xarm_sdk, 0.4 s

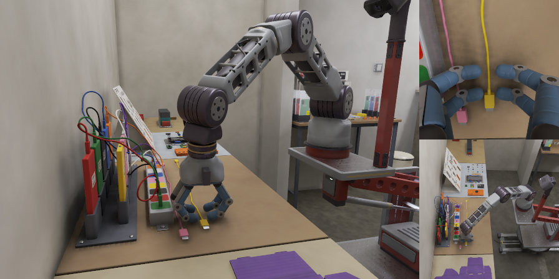R 885 380 3, 0 -11 -99, -100 1 0, 18, tips 19 -17 131, 18 17 131, -18 17 131, -18 -17 130. Base. Camera 1008 977 310, -23 -95 -21, -97 23 0
arm.set_servo_cartesian([885.5, 379.8, 3.4, 179.8, -6.6, -90.3])
arm.set_gripper_position(120)
arm.move_thumb(18.8, -17.3, 130.8)
arm.move_index(18.4, 16.5, 130.8)
arm.move_middle(-18.4, 17.3, 130.6)
arm.move_ring(-18.4, -16.7, 130.4)
base.move(0.0, 0.0, 0.0)

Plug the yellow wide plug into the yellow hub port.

arm.set_servo_cartesian([885.5, 379.8, -1.6, 179.9, -6.6, -90.3])
arm.set_gripper_position(114)
arm.move_thumb(18.8, -15.7, 130.8)
arm.move_index(18.4, 15.1, 130.9)
arm.move_middle(-18.4, 15.9, 130.8)
arm.move_ring(-18.4, -16.6, 130.5)
